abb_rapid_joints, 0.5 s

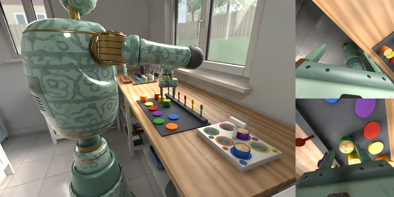R joints 85 38 -97 96 108 -93 42, 480 -180 78, 0 0 -100, -72 69 0, 66. L joints 77 52 -66 104 126 -126 93, 469 279 188, 0 0 -100, 0 -100 0, 110. Torso joints 372. Base. Camera -270 -686 419, 69 63 -36, 66 -75 -4
T_ROB_R: MoveAbsJ [85.0,37.6,-96.6,95.9,108.3,-93.1,41.6], vmax, fine, tool0;
T_ROB_R: g_MoveTo 65.8;
T_ROB_L: MoveAbsJ [76.9,52.1,-66.4,103.7,125.6,-126.1,93.0], vmax, fine, tool0;
T_ROB_L: g_MoveTo 110.0;
Set_torso [371.6];
Set_base [0.0,0.0,0.0];

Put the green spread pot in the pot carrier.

T_ROB_R: MoveAbsJ [83.4,37.2,-96.8,95.8,106.1,-91.7,41.7], vmax, fine, tool0;
